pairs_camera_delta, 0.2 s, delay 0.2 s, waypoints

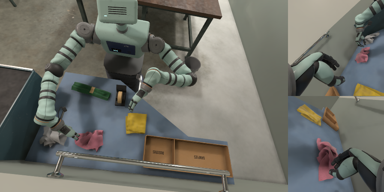R -396 227 756, -4 48 87, 79 55 -27, 10, tips 12 28 104, 19 51 106, 3 50 106. L -61 60 716, -33 70 63, 42 -48 77, 29, tips 12 -18 104, 18 -60 105, 3 -60 105. Base. Camera 875, 11 -43 -90

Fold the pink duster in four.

R: position x=-4 y=+10 z=+16 rotation rx=-2.8 ry=+3.4 rz=+0.1 grip=+12 thumb thumb_x=+1 thumb_y=-7 thumb_z=+0 index index_x=-1 index_y=+7 index_z=-1 middle middle_x=+0 middle_y=+8 middle_z=-1 | L: position x=+0 y=+0 z=+0 thumb thumb_x=+0 thumb_y=+0 thumb_z=+0 index index_x=+0 index_y=+0 index_z=+0 middle middle_x=+0 middle_y=+1 middle_z=+0 | base forward=+0 left=+0 turn_left=+0.0
